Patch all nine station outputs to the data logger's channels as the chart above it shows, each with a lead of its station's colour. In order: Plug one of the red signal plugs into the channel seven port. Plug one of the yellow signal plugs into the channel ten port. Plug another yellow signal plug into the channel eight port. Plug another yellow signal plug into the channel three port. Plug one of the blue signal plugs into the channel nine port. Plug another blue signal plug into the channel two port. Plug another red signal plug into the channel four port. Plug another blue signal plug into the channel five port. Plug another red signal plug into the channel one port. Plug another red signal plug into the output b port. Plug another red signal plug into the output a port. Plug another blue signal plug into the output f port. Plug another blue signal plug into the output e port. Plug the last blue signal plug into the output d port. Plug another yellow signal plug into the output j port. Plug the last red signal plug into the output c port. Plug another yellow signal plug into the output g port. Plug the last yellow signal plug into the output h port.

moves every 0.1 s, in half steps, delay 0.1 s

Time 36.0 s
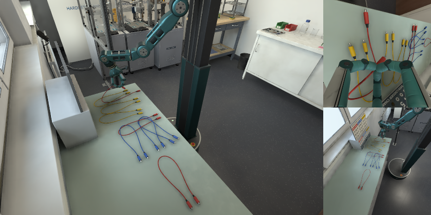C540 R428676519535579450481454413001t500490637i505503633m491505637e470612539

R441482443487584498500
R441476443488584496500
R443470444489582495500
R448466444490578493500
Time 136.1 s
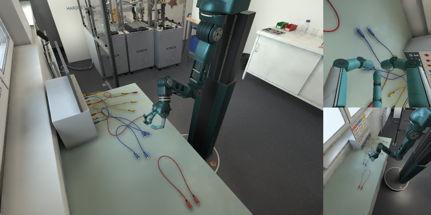C540 R483665414442577472428468562020t500481637i516509636m484509636e551648473

B500500460
R501500498 B500500465
B500500472
B500500478
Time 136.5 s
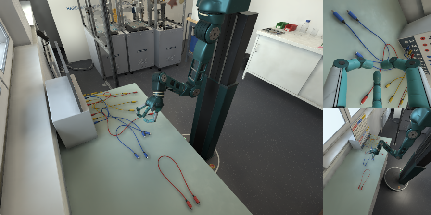C540 R474665427439577480437468570020t500481637i516509636m484509636e549648476

B500500486
R501500498 B500500492
hold
hold
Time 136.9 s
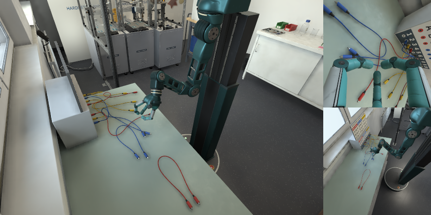C540 R471665432438577483440468573020t500481637i516509636m484509636e548648477

hold
R497502485493500480500
R492504464484500457500
R482508431480500439500
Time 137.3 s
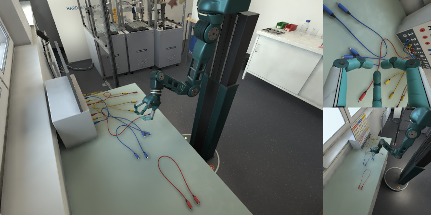C540 R471665430443580481439473574020t500481637i516509636m484509636e546648476

R477512404477498429500
R477510399478496431500
R480508407479498439500
R486508417479498446500
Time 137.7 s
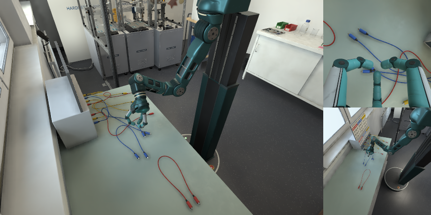C540 R468668411486593467435517574020t500481637i516509636m484509636e522639467

R490506426483500452500
R491504436486500458500
R494504447488502468500
R499504461490504476500
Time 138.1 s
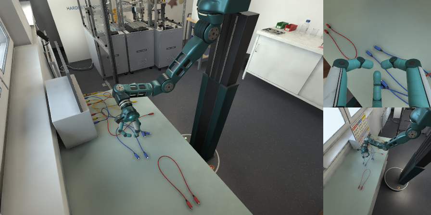C540 R466669395522587456447549570020t500481637i516509636m484509636e505626459

R502502476494502486500
R500498487497502494500
hold
R501500498500500500500
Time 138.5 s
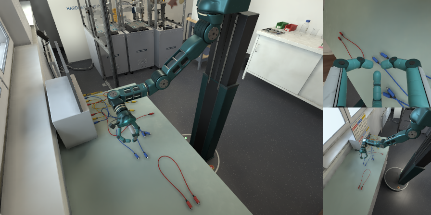C540 R466669388532581451456558568020t500481637i516509636m484509636e499620455

hold
hold
hold
R500508500e500506500
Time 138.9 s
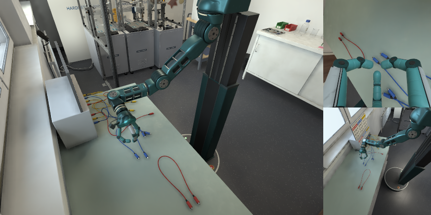C540 R466669388532581451456558568020t500481637i516509636m484509636e499620455

R500522500e498522499
R500538500e498536499
R500548500e497538501
R498548499e496536500
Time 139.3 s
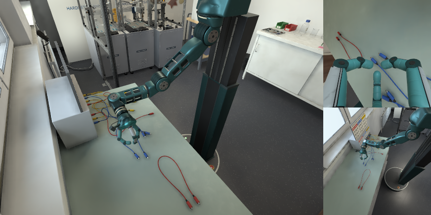C540 R467674388532581451456558568020t500481637i516509636m484509636e499624455

R500542500e497538501
R500538500e500538500
R502534501e502540501
R500520500e504540502
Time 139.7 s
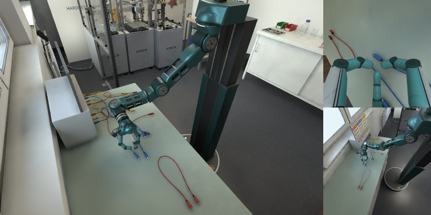C540 R466684388532581451456558568020t500481637i516509636m484509636e499632455

hold
R500500500
hold
hold
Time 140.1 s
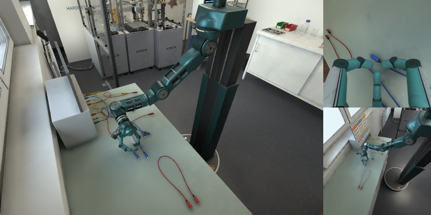C540 R466686388532581451456558568020t500481637i516509636m484509636e499637455

hold
R503516490498500499500
R506530480
R507530479
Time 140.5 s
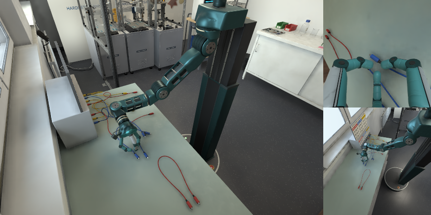C540 R467688387532581451456559568020t500481637i516509636m484509636e499637454

R506524485t500503499i498499500m502499500
R504516493t500505499i496498500m504498500
R503514499t500505500
R503514499t500504500i496498500m503498501
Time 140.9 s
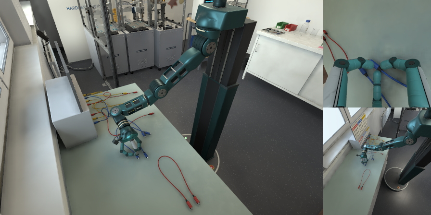C540 R468692384532581450456559568016t500484636i514508636m486508636e497633452

R501514498501500498500t500504500i496498500m503498501
R504508497t500504500i496498500m503498501
R504502497t500499500i500500501m499500501
R503498499t500502498i496498497m504498497
